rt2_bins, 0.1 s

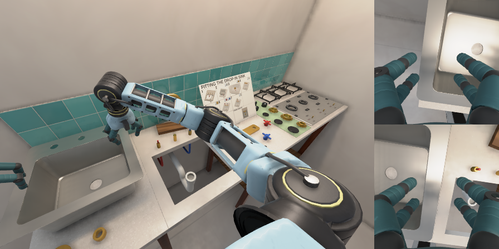R 575 -124 1088, 28 1 -96, 0 -100 -1, 56, tips 19 -36 131, 19 36 131, -19 36 131, -19 -36 131. L 577 212 1088, 28 0 -96, 0 -100 0, 57, tips 19 37 131, 19 -36 131, -19 -36 131, -19 36 131. Base. Head -40 39. Camera 120 -60 1458, 60 -49 -63, -64 -77 0

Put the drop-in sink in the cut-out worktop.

0 128 129 128 128 128 128 126 128 128 128 128 128 128 128 128 128 128 128 128 128 129 128 128 128 128 124 128 128 128 128 128 128 128 128 128 128 128 128 130 147 121 128 128
